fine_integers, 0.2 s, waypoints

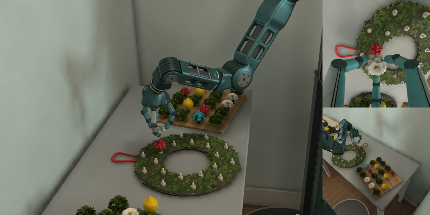R 520 200 979, 0 -1 -100, -83 56 0, 44, tips 0 -30 151, 26 15 151, -26 15 151. Base. Camera 331 1445 1695, 12 -88 -45, -99 -10 -7
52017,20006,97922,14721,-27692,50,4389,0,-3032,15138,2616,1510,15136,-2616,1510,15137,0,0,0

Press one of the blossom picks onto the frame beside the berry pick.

52886,25125,97922,15596,-27314,7,3001,0,-630,14091,-384,-211,13463,384,-211,13467,-12,0,0
